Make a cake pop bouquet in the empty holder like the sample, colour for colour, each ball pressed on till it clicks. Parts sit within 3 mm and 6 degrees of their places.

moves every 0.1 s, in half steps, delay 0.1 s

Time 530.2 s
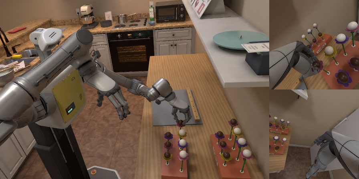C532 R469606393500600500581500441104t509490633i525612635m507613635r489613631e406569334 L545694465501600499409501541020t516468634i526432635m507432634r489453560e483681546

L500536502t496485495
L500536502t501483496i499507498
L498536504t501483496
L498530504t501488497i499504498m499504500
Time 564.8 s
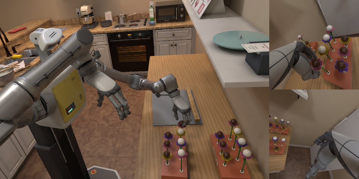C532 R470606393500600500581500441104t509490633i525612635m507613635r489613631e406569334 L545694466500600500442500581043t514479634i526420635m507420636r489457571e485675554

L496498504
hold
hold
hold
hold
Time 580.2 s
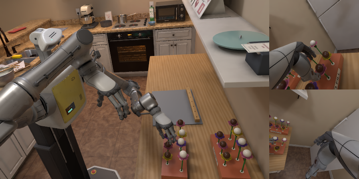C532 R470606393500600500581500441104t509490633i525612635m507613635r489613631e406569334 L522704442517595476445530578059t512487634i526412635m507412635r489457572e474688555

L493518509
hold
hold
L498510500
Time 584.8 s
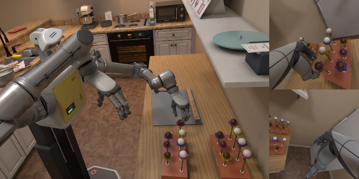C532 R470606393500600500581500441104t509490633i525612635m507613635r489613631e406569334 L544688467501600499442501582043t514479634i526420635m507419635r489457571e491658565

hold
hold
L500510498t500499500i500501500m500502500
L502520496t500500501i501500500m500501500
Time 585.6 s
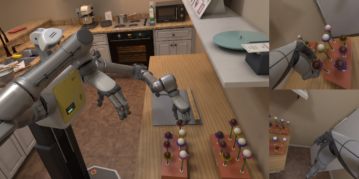C532 R470606393500600500581500441104t509490633i525612635m507613635r489613631e406569334 L545694466500600500442500582039t514477634i525421635m507422635r489457572e491661563

L505500488t500499500i500501500r500500499
L505498488t500498500
Lt500501500i500501500r500500501
hold
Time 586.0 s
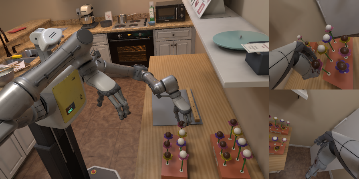C532 R470606393500600500581500441104t509490633i525612635m507613635r489613631e406569334 L547695463500600500442500582036t514475634i525422635m507423635r489457571e492661561

hold
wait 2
L498496502t500502500i500498500m500498500
L496494504t499503500i500497500m500496500
L496482504m500497500
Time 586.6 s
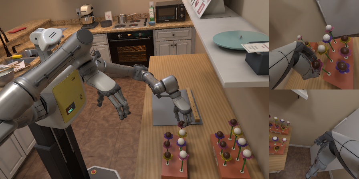C532 R470606393500600500581500441104t509490633i525612635m507613635r489613631e406569334 L546694464500600500442500582039t514477634i525422635m507421635r489457571e491661561

L498470502
L498462500
L498464500
L496484502
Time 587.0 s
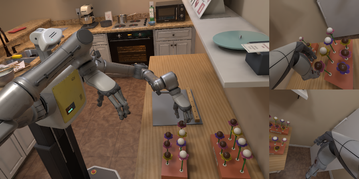C532 R470606393500600500581500441104t509490633i525612635m507613635r489613631e406569334 L546687464500600500442500582042t514478634i525420635m507420635r489457571e493657562

L496506504
hold
hold
hold
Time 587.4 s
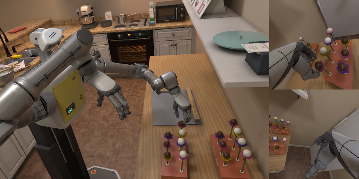C532 R470606393500600500581500441104t509490633i525612635m507613635r489613631e406569334 L546688464500600500442500582042t514478634i525420635m507420635r489457571e493658562

L498512500
L498524498
L496526502
L495518506
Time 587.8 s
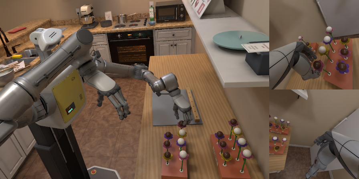C532 R470606393500600500581500441104t509490633i525612635m507613635r489613631e406569334 L546693464500600500442500582042t514478634i525420635m507420635r489457571e492660562

L493510509
L489502511
hold
hold
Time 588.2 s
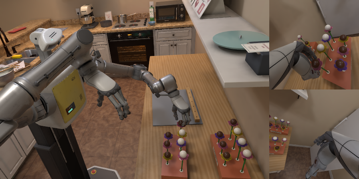C532 R470606393500600500581500441104t509490633i525612635m507613635r489613631e406569334 L545694466501600500442500582042t514478634i525420635m507420635r489457571e490661564

hold
hold
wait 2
L495496506
L495498508
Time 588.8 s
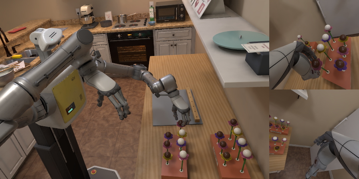C532 R470606393500600500581500441104t509490633i525612635m507613635r489613631e406569334 L545694466500600500442500582042t514478634i525420635m507420635r489457571e490661564

hold
hold
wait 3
L496498502
hold
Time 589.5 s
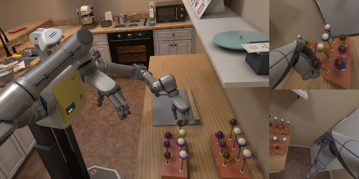C532 R470606393500600500581500441104t509490633i525612635m507613635r489613631e406569334 L544694466500600500442500582042t514478634i525420635m507420635r489457571e490661564

hold
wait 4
L500496498
L501494494500498500500
L500486496500494500500
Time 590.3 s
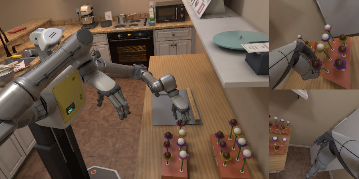C532 R470606393500600500581500441104t509490633i525612635m507613635r489613631e406569334 L545694466500600500442500581042t514478634i525420635m507420635r489457571e490661564

L498478500500490500500
L496470502500484500500e508488497
L494466503500476500500
L492464505500472500500
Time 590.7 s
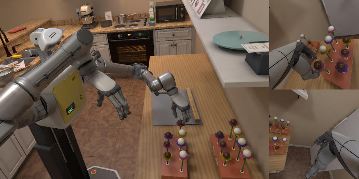C532 R470606393500600500581500441104t509490633i525612635m507613635r489613631e406569334 L544688466500600500432500574042t514478634i525420635m507420635r489457571e491659563

L487464509500470500500
L483466513500468500500
L479470516500466500500
L472474520500466500500
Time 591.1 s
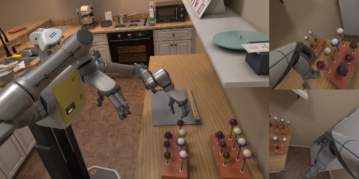C532 R470606393500600500581500441104t509490633i525612635m507613635r489613631e406569334 L541681469500600499417500555042t514478634i525420635m507420635r489457571e492659563

L468478523502466500500
L466484525502468500500
L466490527502470500500
L466496527502472500500
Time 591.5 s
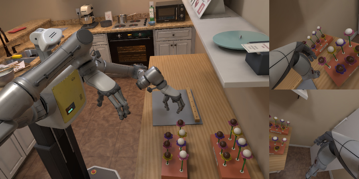C532 R470606393500600500581500441104t509490633i525612635m507613635r489613631e406569334 L534678474500600499406501533042t514478634i525420635m507420635r489457571e491661563

L468498525502474500500
L472502520502480500500
L479504516502486502500
L487502509500492502500
